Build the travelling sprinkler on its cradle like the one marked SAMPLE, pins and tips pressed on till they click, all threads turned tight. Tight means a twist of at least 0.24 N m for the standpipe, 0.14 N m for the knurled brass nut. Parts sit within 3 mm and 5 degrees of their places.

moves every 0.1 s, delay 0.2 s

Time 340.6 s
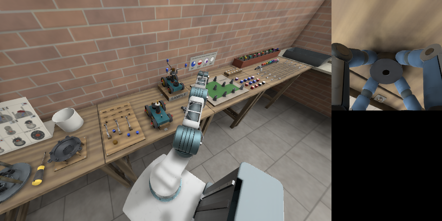C547 R574676447504600509462493592046t500466654i533500655m500532655r467500655e548604374 E446546

Rt500530485
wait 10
R500498500
hold
hold
R500492499
R498484498
R490476492500501500500
R481470483500503500500e497464480
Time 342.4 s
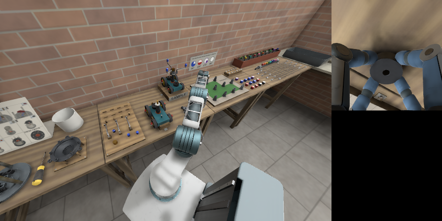C547 R574674447504600509463493592046t500466654i532500655m500531655r467500655e548604374 E446546

R472470473500504500500
R466474467500505500500
R461478465499506500500
R460481465499506501500
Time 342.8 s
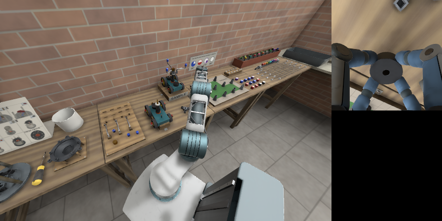C547 R565662439504600509467493594046t500466654i532500655m500531655r468500655e546590366 E446546

R461482464499506501500
R461483464499507501500e487473467
R460484464499507500500e487478467
R460485464499506500500
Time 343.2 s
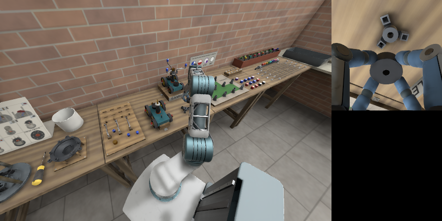C547 R549655424505600508475493597046t500466654i532500655m500531655r468500655e540573351 E446546

R460485465499506501500
R459485465499507501500
R459486465499507501500
R459486466499508501500
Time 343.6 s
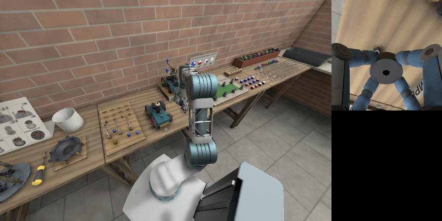C547 R532649409506600508485493599046t500466654i532500655m500531655r468500655e534564336 E446546

R459487467499509500500
R458489467499510500500
R457492469499511500500
R458495472499514500500
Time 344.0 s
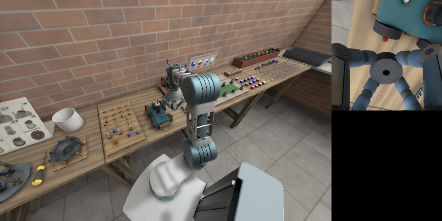C547 R515644394507600507498493600046t500466654i532500655m500531655r468500655e530558325 E446546

R462503480499517501500
R468511489500518501500e490505506
R480514495500513500500
R490512497500507500500
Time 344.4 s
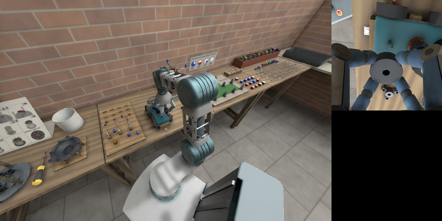C547 R498644383508600505520494598046t500466654i532500655m500531655r468500655e526555320 E446546

R496507499
hold
hold
hold
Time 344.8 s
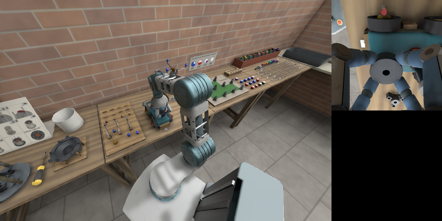C547 R494648382509600504529494595046t500466654i532500655m500531655r468500655e523557322 E446546

hold
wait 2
R501499501
hold
R500499500
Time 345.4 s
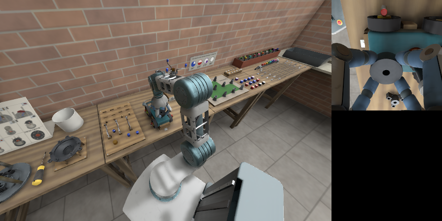C547 R494648382508600504529494596046t500466654i532500655m500531655r468500655e523557322 E446546

hold
hold
R500500500
R500503500
R500505500
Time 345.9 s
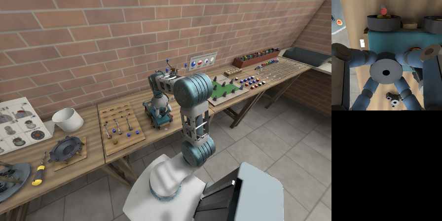C547 R494648382508600504529494596046t500466654i532500655m500531655r468500655e523557322 E446546

R500505500
R500504500
R500504499
R500504499
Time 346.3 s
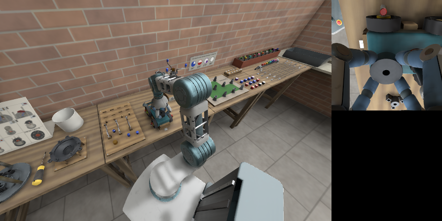C547 R494651382508600504529494596046t500466654i532500655m500531655r468500655e523558323 E446546

R500505500
R500504500
R500504500
R500504500
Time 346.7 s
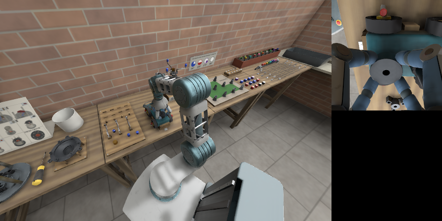C547 R494653382508600504529494596046t500466654i532500655m500531655r468500655e523558323 E446546

R500504500
R500504500t500529486i454499468r546499468
R500504500
R500504500
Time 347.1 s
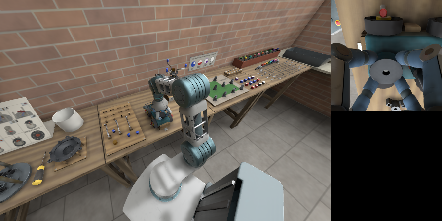C547 R494655382508600504529494596046t500466654i532500655m500531655r468500655e522558324 E446546

R500504500
R500504500
hold
hold
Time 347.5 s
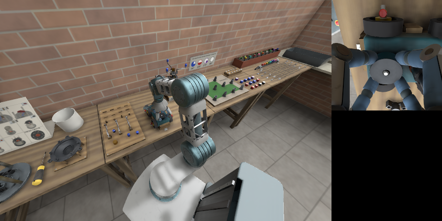C547 R494657382508600504529494596046t500466654i532500655m500531655r468500655e522559325 E446546

R500501500t500524490i461499477m500463479r539499477
R500501500500500499500t500509497i484500494m500485494r516500494
Rt500499500i501500500m500501500r499500500
Rt500497500i503500500m500503500r497500500
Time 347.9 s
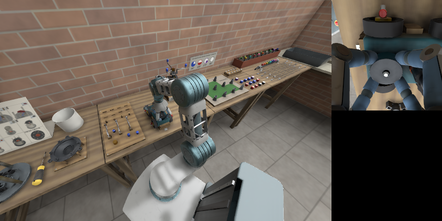C547 R494658383508600504529494596046t500466655i533500655m500531655r467500655e522559325 E446546

Rt500496500i505500500m500504500r496500500
Rt500491501i510500501m500511501r490500501
Rt500490502i511500501m500511502r490500501
Rt500493502i510500502r492500502
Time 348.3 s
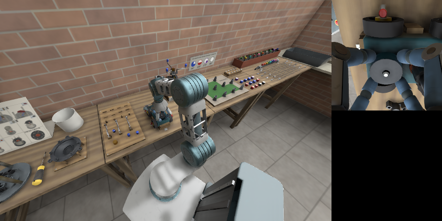C547 R494658382509600504529493596054t500462655i537500656m500535655r463500655e521559325 E446546

R500500500i509500502r496500501
R500495500i507500502m500502501
R500489500t500498501
R501478500500499500500t500499500i501500500
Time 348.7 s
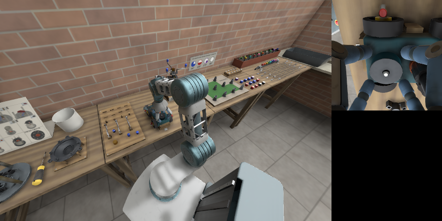C547 R494657382509600504529493596072t500454657i546500657m500545657r454500657e521559325 E446546

R503470501500496500500i498500499m500501500r499500500
R512470505499487500500
R521476509497478501500i498500500
R529485514496474501500
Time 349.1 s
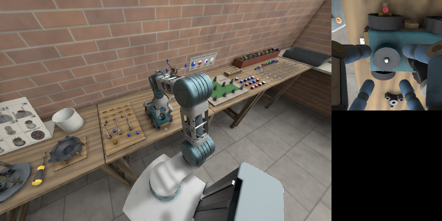C547 R495647383508600505524493597074t500453657i548500657m500546657r454500657e523557322 E446546

R532493520497473501500
R533500524498474501500
R534504527498477500500
R534507529498478500500
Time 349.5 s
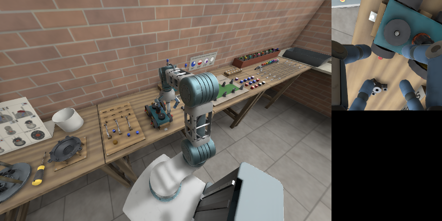C547 R508642390505600503486498599074t500453657i547500657m500547657r454500657e528556322 E446546

R534509530499479501500e510513522
R534510531499480501500
R535511531500480501500
R532515532500481501500
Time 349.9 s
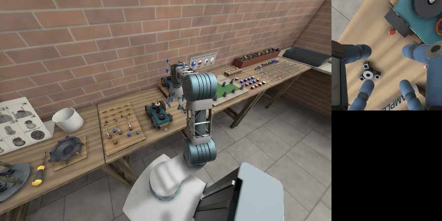C547 R522645402503600501455501590075t500453657i547500658m500547657r454500657e531560331 E446546

R532518530500482501500
R530521526500483501500
R524523522500486500500
R515521515500491500500
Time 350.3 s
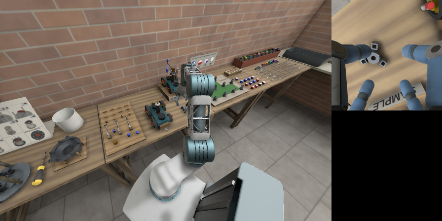C547 R536652415501600500432500574075t500453657i547500658m500547657r454500657e536567344 E446546

R506517507
R501509502501499500500
R500503500
hold
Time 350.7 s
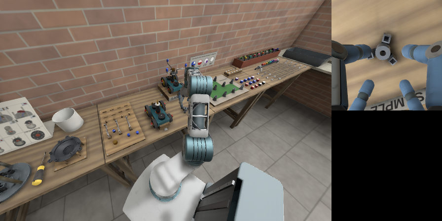C547 R542660421500600499424500565075t500453657i547500658m500547657r454500657e538574352 E446546

hold
R499503500
R499509500e502507501
R500517500e502508502
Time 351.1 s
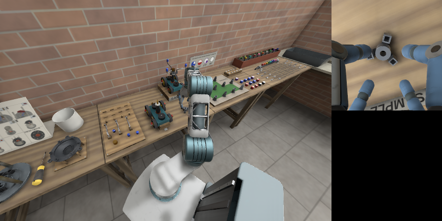C547 R542660421500600500424500565075t500453657i547500658m500547657r454500657e539574352 E446546

R501523500e501508505
R500525500e501508505
R500524500
R500517500
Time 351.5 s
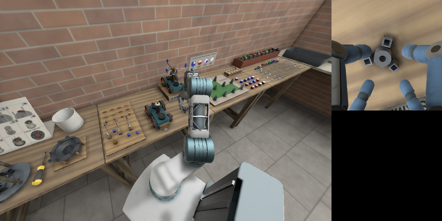C547 R542668421500600500424500565075t500453657i547500658m500547657r454500657e539577353 E446546

R500512500
hold
hold
hold
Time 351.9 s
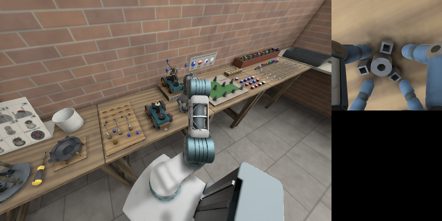C547 R542675421500600500424500565075t500453657i547500658m500547657r454500657e539580355 E446546

Rt500504500i495500500m500495500r504500500
hold
Ri495500500r504500500
Rt500504500i495500500m500495500r504500500
Ri495500500m500495500r504500500
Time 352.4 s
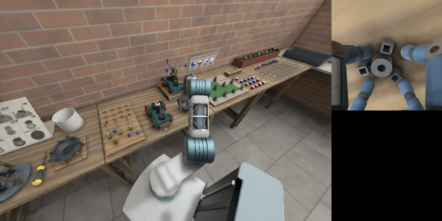C547 R542675421500600500424500565069t500456657i544500658m500544657r456500657e539580355 E446546

Rt500504500i495500500m500495500r504500500
Rt500504500i495500500m500495500r504500500
Ri495500500m500495500r504500500
Rt500504500i495500500m500495500r504500500
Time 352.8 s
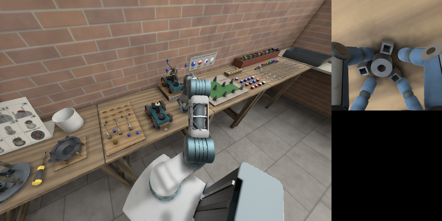C547 R542675421500600500424500565059t500460657i538500657m500538657r460500657e539580355 E446546

Rt500499500i495500500m500501500r504500500
Ri495500500m500501500r504500500
Ri495500500r504500500
Ri495500500r504500500
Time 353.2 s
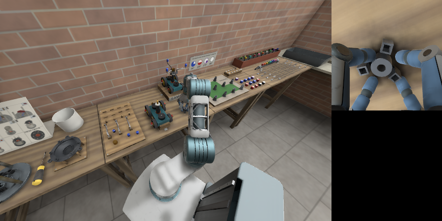C547 R542675421500600500424500565055t500462657i532500657m500536658r465500657e539580355 E446546

Ri495500500r504500501
Ri495500500r504500501
Rt500499500i495500500r504500500
Ri495500500r506500500
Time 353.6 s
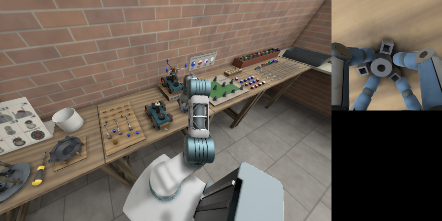C547 R542675421500600500424500565057t500461657i527500657m500537658r469500657e539580355 E446546

Ri495500500r506500500
Ri495500500r505500500
Ri495500500r505500500
Ri499500499m500498499r502500499
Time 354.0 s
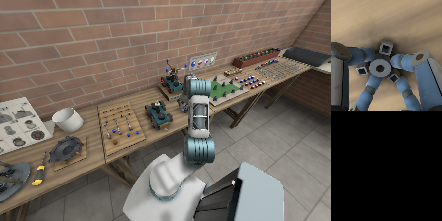C547 R542675421500600500424500565058t500460657i521500658m500537658r475500658e539580355 E446546

Rt500504499i493500496m500491497r508500496
Rt500509498i486500493m500484495r514500493
Rt500512497i482500491m500482494r518500491
Rt500512496i486500492r515500492
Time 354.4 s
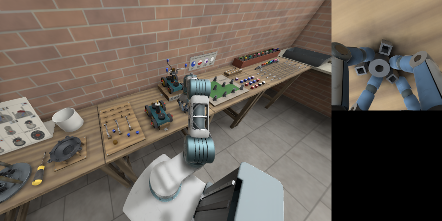C547 R542675421500600500424500565055t500460657i519500657m500535657r478500657e539580355 E446546

Rt500513496i488500494m500487495r514500493
Ri489500494
Rt500512496i490499494
hold
hold
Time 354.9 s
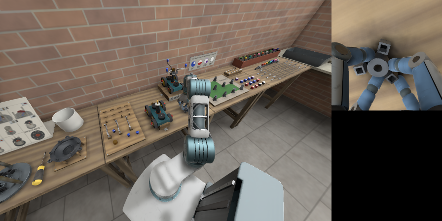C547 R542675421500600500424500565052t500460657i514500655m500531656r481500656e539580355 E446546

Ri490499495r513499494
Ri490499495r513499494
Ri490498495r513498494
Ri490498495r513498494
Ri490498495r513498494
Ri490498495r513498494
Ri490497495r513497494
Ri490497495m499487495r513497493
Rt500513496i490497495m499487495r513497493
Ri490497495m499487495r513497493
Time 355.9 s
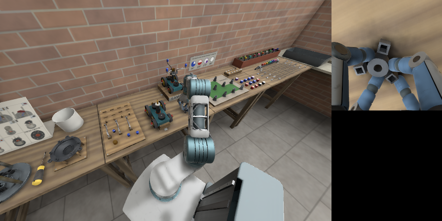C547 R542675421500600500424500565052t500460657i515500655m500531656r481500656e539580355 E446546

Ri490497495m499487495r512497494
Ri490497495m499487495r512497494
Ri491496495m499487495r512496494
R500497500i491496495m499487495r513496494
R500492500i491496495m499487495r513496493
R497482499i491496495m499488495r513496493
R493471497500501500500i491496496m499488495r513496494
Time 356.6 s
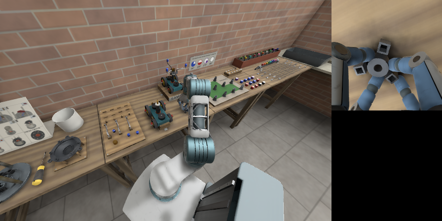C547 R542675421500600500424500565052t500460657i515500655m500531656r481500656e539580355 E446546

R486463495500503500500i491496496m499488495r512496494
R478460491500505500500i491496496m499488495r512496494
R471460489500505500500i491496495m499488495r513496493
R468461487499506500500i491495495m499488495r513496493
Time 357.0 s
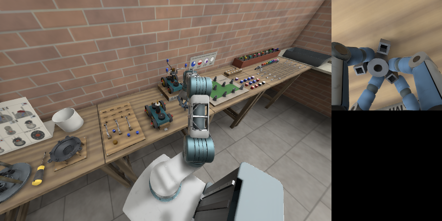C547 R539664420500600500426500567052t500460657i515500656m500531656r481500656e538574351 E446546

R466463487499507500500i491495496m499488496r512495494e487487485
R465465487499507500500i491495496m499488496r512495494e488489485
R465466487500507500500i491495496m499488496r512495494e488489487
R464467487500507500500i491495496m499488496r512495494
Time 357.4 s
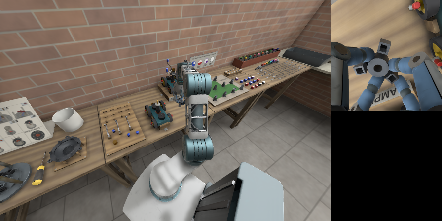C547 R526647414500600500432500573052t500460657i515500656m500531656r481500656e532566344 E446546

R463468486499507500500i491495496m499488496r512495494
R463468485499507500500i491495495m499488495r512495494
R462469486500507500500i491495495m499489495r512495494
R460472485500507500500i491495495m499489495r512495494
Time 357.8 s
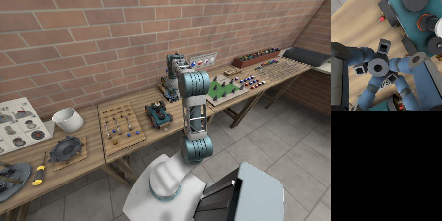C547 R511633409501600500440500580052t500460657i515500656m500531656r481500656e527562338 E446546

R461480485499507500500i492495496m499489496r512495494
R462492486499506501500i492494496m499489496r512495494
R471502489500504501500i492494496m499489496r512494494
R484508494500502500500t500514496i492494496m499489496r512494494
